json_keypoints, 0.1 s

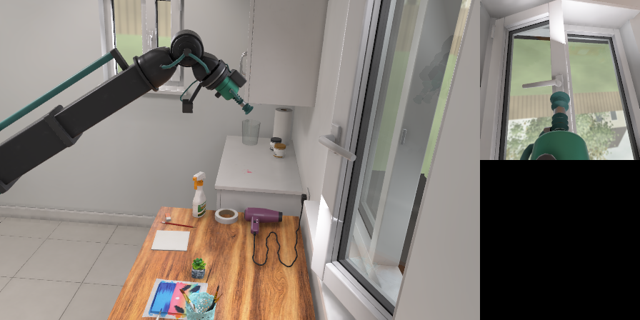R 183 -818 1533, 17 -71 -69, 94 33 -11, 40. Camera -721 -829 1780, 93 3 -38, 5 -100 5
{"arm": {"points": [163.1, -733.3, 1615.6, 155.3, -828.0, 1536.5, 211.5, -808.2, 1530.0]}}

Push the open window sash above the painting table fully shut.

{"arm": {"points": [132.8, -755.3, 1630.2, 125.1, -849.6, 1550.6, 182.9, -833.7, 1548.7]}}
